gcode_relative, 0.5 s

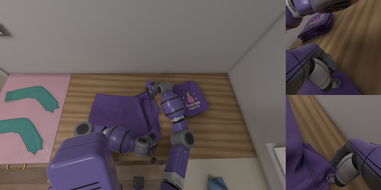R 713 -175 22, 0 1 -100, 83 56 0, 19, tips 15 29 124, 21 64 125, 4 64 125, -13 64 122. L 385 -197 23, 0 0 -100, -72 69 0, 19, tips 15 -29 124, 21 -64 125, 4 -64 125, -12 -64 122. Base. Camera 238 -102 903, 46 -3 -89, -1 -100 3

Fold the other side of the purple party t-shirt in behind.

T1 G91 G1 X0.5 Y-0.7 Z7.2 A0.0 B0.0 C0.0 S32.8
T1 M100 (thumb) -0.1 -4.4 -0.2
T1 M100 (index) -0.5 7.3 0.2
T1 M100 (middle) 0.1 6.2 0.4
T1 M100 (ring) 0.0 6.4 0.0
T2 G91 G1 X0.1 Y0.1 Z11.0 A0.0 B0.0 C0.0 S33.4
T2 M100 (thumb) 0.1 7.2 0.0
T2 M100 (index) -0.6 -5.8 0.2
T2 M100 (middle) 0.0 -5.8 -0.2
T2 M100 (ring) 0.0 -6.8 0.0
